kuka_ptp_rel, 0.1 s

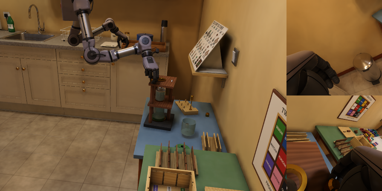R joints 4 24 102 -11 -97 76, 430 -498 303, 1 1 -100, 22 -98 -1, 18, tips 14 30 124, 22 64 125, 5 61 124, -12 43 56, -28 40 51. L joints -20 2 139 0 -80 -1, 346 285 320, 2 5 -100, -100 2 -2, 31, tips 15 -24 125, 23 -70 125, 5 -69 125, -11 -40 66, -27 -37 59. Torso joints 700. Base. Camera 99 -1790 792, 19 89 -40, 98 -19 5

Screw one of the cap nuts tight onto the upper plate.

R: PTP_REL {A1 2.42, A2 -1.14, A3 -2.90, A4 -1.49, A5 -3.50, A6 4.94}
R: GRIP(3.0)
R: SET_thumb({thumb_x -1.4, thumb_y -12.7, thumb_z 4.4})
R: SET_index({index_x 0.5, index_y 4.7, index_z 1.4})
R: SET_middle({middle_x 0.0, middle_y 3.8, middle_z 1.0})
L: PTP_REL {A1 -0.05, A2 0.11, A3 0.03, A4 0.05, A5 0.01, A6 0.08}
L: GRIP(30.8)
